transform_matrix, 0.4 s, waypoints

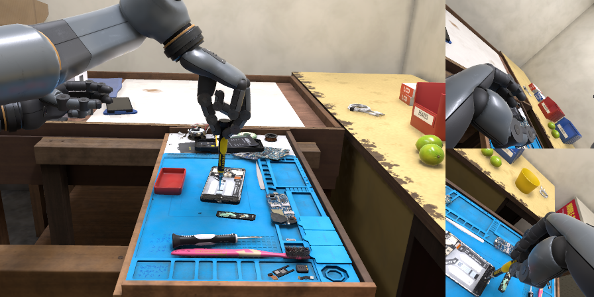R 723 -150 139, 0 -4 -100, 89 -46 2, 3, tips 17 36 123, 24 57 125, 6 54 125, -14 42 57. L 549 22 160, 89 -45 -2, -46 -89 -5, 43, tips 17 -17 124, 26 -76 125, 6 -76 125, -13 -40 67. Camera 451 -746 353, 39 85 -36, 91 -40 3
right matrix: 0.456 0.890 0.001 0.723 0.889 -0.456 -0.038 -0.150 -0.033 0.018 -0.999 0.139; gripper: 0.003; thumb: 0.017 0.036 0.123; index: 0.024 0.057 0.125; middle: 0.006 0.054 0.125; ring: -0.014 0.042 0.057
left matrix: 0.000 -0.455 0.890 0.549 -0.053 -0.889 -0.454 0.022 0.999 -0.047 -0.024 0.160; gripper: 0.043; thumb: 0.017 -0.017 0.124; index: 0.026 -0.076 0.125; middle: 0.006 -0.076 0.125; ring: -0.013 -0.040 0.067

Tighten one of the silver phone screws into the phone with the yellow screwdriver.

right matrix: -0.415 0.909 0.025 0.723 0.909 0.416 -0.017 -0.148 -0.026 0.016 -1.000 0.139; gripper: 0.000; thumb: 0.018 0.056 0.115; index: 0.023 0.045 0.120; middle: 0.006 0.043 0.119
left matrix: 0.000 -0.454 0.891 0.549 -0.052 -0.890 -0.454 0.022 0.999 -0.046 -0.024 0.160; ring: -0.013 -0.040 0.066
